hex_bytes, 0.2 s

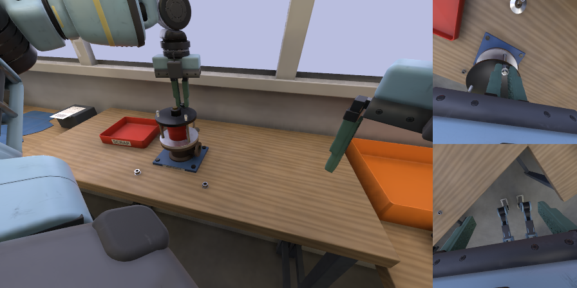R 196 150 128, 0 100 0, 70 0 -71, 110. L -97 192 474, 0 100 0, 100 0 -1, 12. Camera 357, 0 58 81, 100 0 0

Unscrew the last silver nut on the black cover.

8018008008008008000008018018007FD804246FFF
